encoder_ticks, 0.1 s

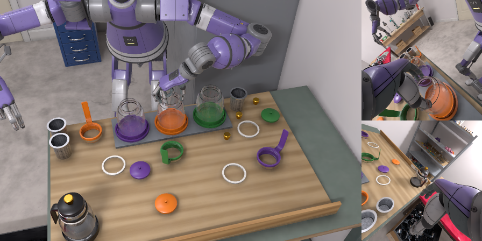R joints 101 69 -52 100 92 -75 -6, 531 -300 252, 0 1 -100, 82 57 1, 85, tips 16 -3 124, 24 97 126, 6 97 125, -10 40 66. L joints 60 71 -27 133 102 -74 -33, 343 178 156, 0 0 -100, -9 100 0, 62, tips 15 -8 124, 24 -85 126, 6 -85 125, -10 -43 56. Torso joints 400. Base. Camera 1328 247 1125, -67 -2 -74, -3 100 0
3199,2832,1454,3186,3090,1195,1978,85,16,-3,124,24,97,126,6,97,125,-10,40,66,2730,2859,1744,3567,3212,1208,1667,62,15,-8,124,24,-85,126,6,-85,125,-10,-43,56,400,0,0,2048

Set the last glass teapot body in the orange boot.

3199,2832,1454,3186,3090,1194,1978,85,15,-3,124,24,97,126,6,97,125,-10,40,65,2730,2859,1743,3567,3211,1208,1668,70,15,-3,124,24,-89,126,6,-89,125,-10,-42,56,400,0,0,2048
